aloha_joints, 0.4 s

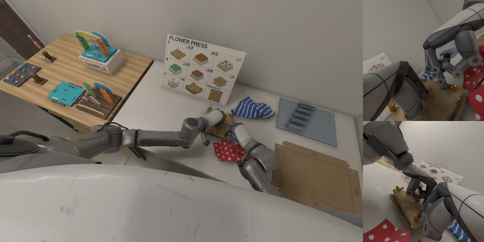R joints -14 30 -34 117 9 -22 13, 457 -153 50, 38 31 -87, 76 43 48, 0, tips 23 48 87, 19 50 134, 7 47 80, -11 43 72. L joints 27 20 -76 88 -37 -28 83, 512 -126 42, 31 -39 -87, -66 57 -49, 0, tips 23 -48 87, 18 -55 135, 7 -47 80, -11 -43 72. Torso joints 856. Base. Camera 114 13 736, 47 9 -88, 19 -98 0
[0.466, 0.356, -1.319, 1.528, -0.643, -0.494, 1.444, 0.00, 0.023, -0.048, 0.087, 0.018, -0.055, 0.135, 0.007, -0.047, 0.080, -0.011, -0.043, 0.072, -0.246, 0.527, -0.587, 2.040, 0.160, -0.379, 0.228, 0.00, 0.023, 0.048, 0.087, 0.019, 0.050, 0.134, 0.007, 0.047, 0.080, -0.011, 0.043, 0.072, 0.856, 0.000, 0.000, 0.000]

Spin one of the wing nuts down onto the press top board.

[0.464, 0.349, -1.319, 1.507, -0.645, -0.488, 1.445, 0.00, 0.023, -0.048, 0.087, 0.017, -0.060, 0.136, 0.007, -0.047, 0.080, -0.011, -0.043, 0.072, -0.289, 0.566, -0.576, 2.063, 0.168, -0.347, 0.227, 0.00, 0.022, 0.048, 0.087, 0.019, 0.053, 0.134, 0.007, 0.047, 0.080, -0.011, 0.043, 0.072, 0.855, 0.000, 0.000, 0.000]
